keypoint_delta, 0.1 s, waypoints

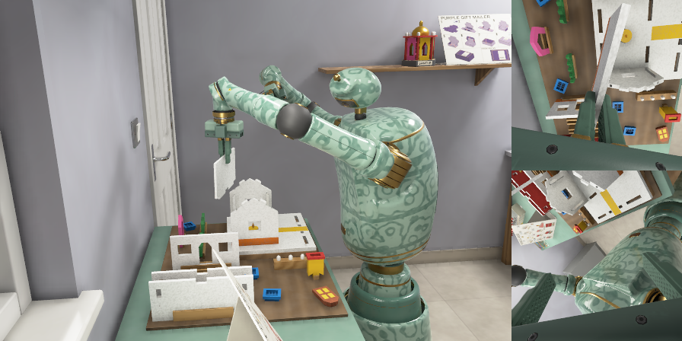R 81 289 1730, 13 66 -74, 37 65 66, 110. L -107 363 1401, -2 100 0, 97 2 -24, 6. Base. Camera 1479, -1 28 96, 100 3 0

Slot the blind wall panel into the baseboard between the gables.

R501500501499500500499501500 L515534549497501510505501496 B500501500
